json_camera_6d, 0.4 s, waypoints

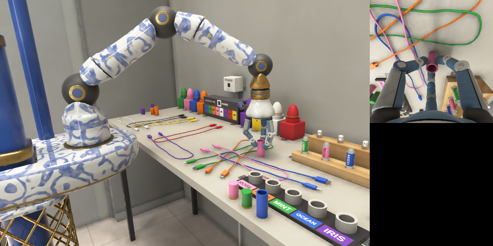R 251 65 880, 7 97 25, 100 -7 -2, 21, tips 0 -17 147, 17 10 148, -17 10 148. Base. Camera 360, -7 -96 -26
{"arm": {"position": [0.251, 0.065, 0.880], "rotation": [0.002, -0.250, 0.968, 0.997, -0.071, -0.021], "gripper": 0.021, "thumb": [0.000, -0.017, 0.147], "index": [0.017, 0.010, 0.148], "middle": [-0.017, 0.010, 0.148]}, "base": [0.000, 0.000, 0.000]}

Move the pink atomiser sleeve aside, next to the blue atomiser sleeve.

{"arm": {"position": [0.251, 0.065, 0.880], "rotation": [0.004, -0.246, 0.969, 0.998, -0.066, -0.021], "gripper": 0.004, "thumb": [0.000, -0.009, 0.144], "index": [0.000, 0.001, 0.141], "middle": [0.001, 0.001, 0.141]}, "base": [0.000, 0.000, 0.000]}
